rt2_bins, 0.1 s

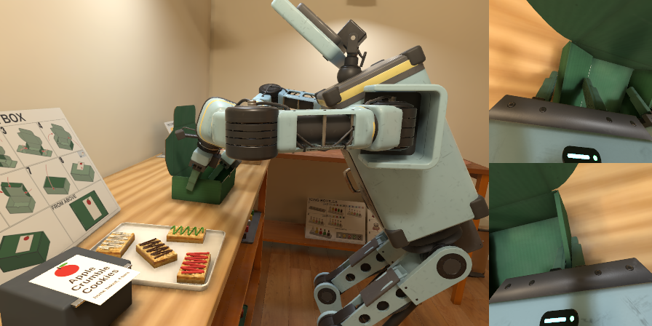R 551 -93 23, 60 -2 -80, -2 -100 1, 6. L 560 109 58, 37 -18 -91, -2 -98 18, 49. Base. Camera 287 994 326, 13 -97 -22, -99 -15 5

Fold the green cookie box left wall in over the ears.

0 128 128 128 128 128 128 240 128 130 123 138 118 128 155 128 128 128
